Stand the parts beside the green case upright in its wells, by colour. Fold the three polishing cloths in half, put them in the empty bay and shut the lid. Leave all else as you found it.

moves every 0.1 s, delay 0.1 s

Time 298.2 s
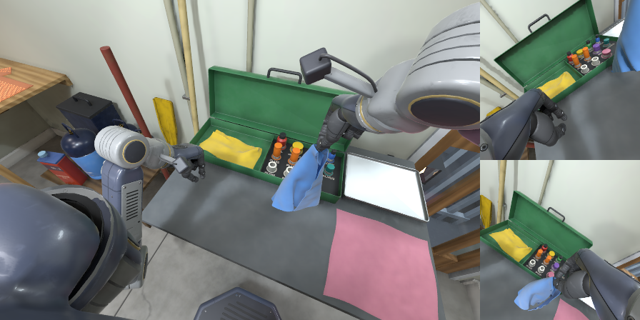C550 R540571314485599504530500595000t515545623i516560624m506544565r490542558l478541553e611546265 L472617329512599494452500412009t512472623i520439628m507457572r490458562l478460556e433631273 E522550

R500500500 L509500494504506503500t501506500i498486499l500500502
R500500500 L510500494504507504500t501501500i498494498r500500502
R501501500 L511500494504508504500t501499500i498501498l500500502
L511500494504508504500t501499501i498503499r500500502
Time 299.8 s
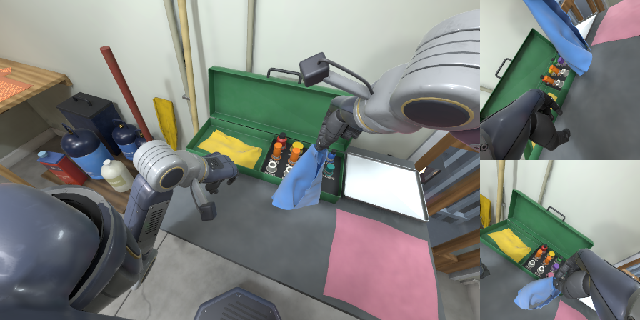C550 R541573316485599504530500595000t515545623i516560624m506544565r490542558l478541553e611547265 L490618320491598518417503444018t515476624i515431625m507456574r490460566l479461560e436632276 E522550

R500500500 L510500494505507503500
R500501500 L510500493505507504500
L510500493504508504500e496496508
R500501499 L510501494504508503500e496496507
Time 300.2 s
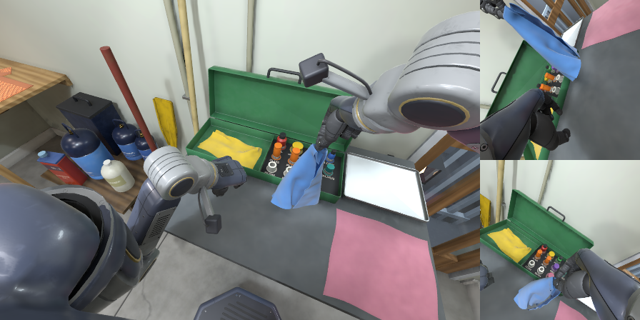C550 R541573317485599504530500595000t515545623i516560624m506544565r490542558l478541553e611548265 L494618318488596526411502454018t515476624i515431625m507456574r490460566l479461560e436631278 E522550

R500501500 L510501494504507503500e500498505
L510500493505507503500e502499504
R500500500 L511500492505508502500e501500500
L511500492505508500500e501502497
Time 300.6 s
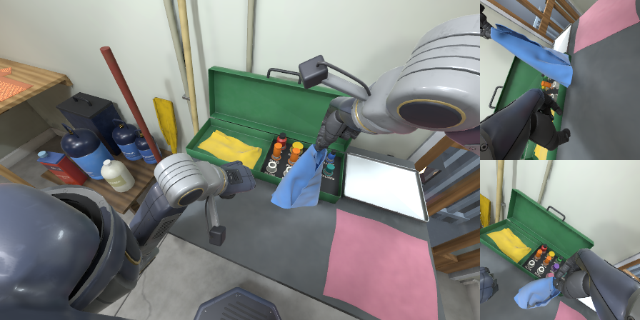C550 R541574317485599504530500595000t515545623i516560624m506544565r490542558l478541553e611548265 L499619316488593534406500465018t515476624i515431625m507456574r490460566l479461560e436631280 E522550

R500500500 L511499492505508500500e502502494
R500500500 L510500492505508500500e502502493
L511500492506507500500e501502492
R500501500 L511500492505507500500e500503494
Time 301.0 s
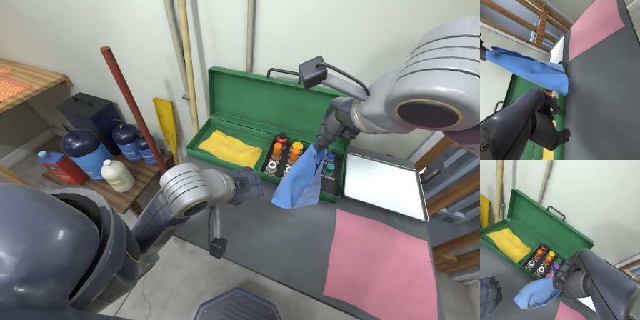C550 R541574317485599504530500595000t515545623i516560624m506544565r490542558l478541553e611548265 L504618313492590543403503476018t515476624i515431625m507456574r490460566l479461560e437632277 E522550

L511500492505508500500e499501494
R500501500 L511500492505508499500e497501495
L510500493506508499500
R501500500 L510500492506508500500
